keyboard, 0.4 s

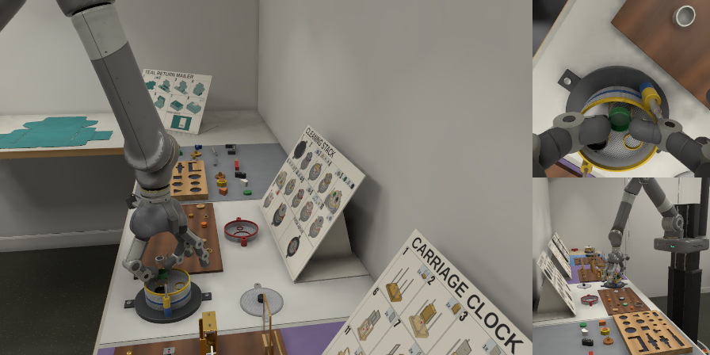R -215 551 789, 0 100 0, 68 0 73, 16, tips 0 -22 158, 30 95 176, 0 17 160, -30 94 176. Base. Camera 613, 1 38 92, 100 -2 0

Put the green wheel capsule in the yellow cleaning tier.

> f8 w1 x15
